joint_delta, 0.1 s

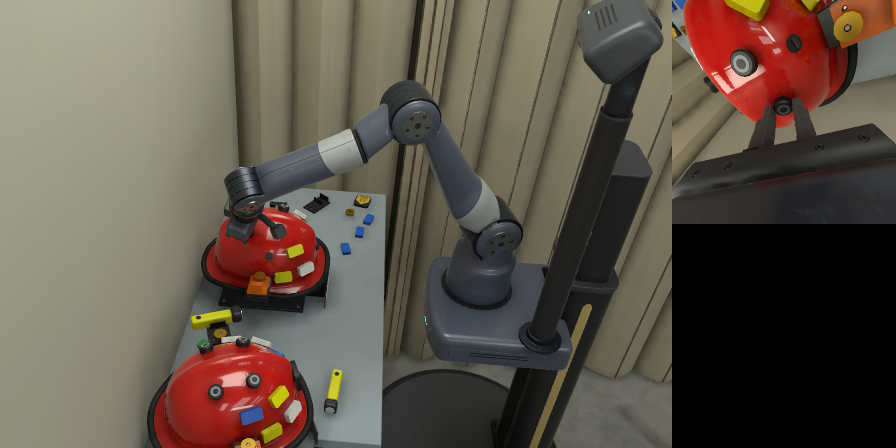R joints -16 41 68 -33 75 40, 590 27 211, 11 -52 -85, 27 84 -48, 24. Torso joints 494. Base. Camera 361 1167 1125, 2 -79 -61, -100 -7 5

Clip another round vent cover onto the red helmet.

R501501498500502498515 B500500500
